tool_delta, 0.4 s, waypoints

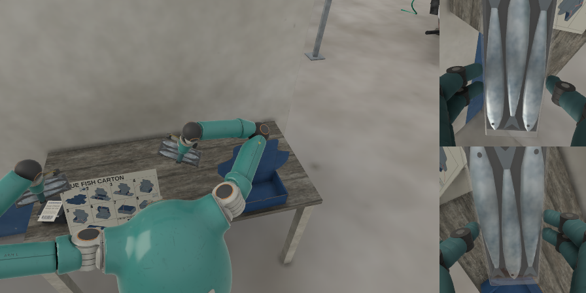R -159 873 884, -29 86 42, 20 -38 90, 69, tips 0 -46 145, 12 41 146, -12 41 146. L -678 871 670, -39 85 35, 47 51 -72, 69, tips 0 46 145, 12 -41 146, -12 -40 146. Base. Camera 1236, 1 69 73, 100 -2 0

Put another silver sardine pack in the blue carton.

R500500499500500500485t500512499i500490499m500490499 L500500499500500500485t500487499i500510499m500510499 B492483498
